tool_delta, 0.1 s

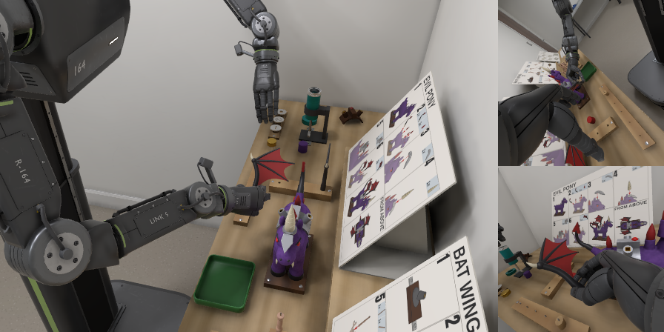R 24 670 764, 15 56 81, 99 -3 -16, 9, tips 13 28 104, 19 49 105, 5 49 105, -8 36 47, -18 35 42. L 50 575 974, 17 98 -3, 17 0 99, 81, tips 13 10 103, 18 -89 104, 3 -89 105, -11 -90 102, -24 -88 86. Base. Camera 796, 1 62 79, 100 -2 0

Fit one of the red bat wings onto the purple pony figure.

R513496492497526503491t502522491i498489496m500489495r500499500l500500500 L500500500t500500500i500500500m500500500r500500500l500500500 B500500500
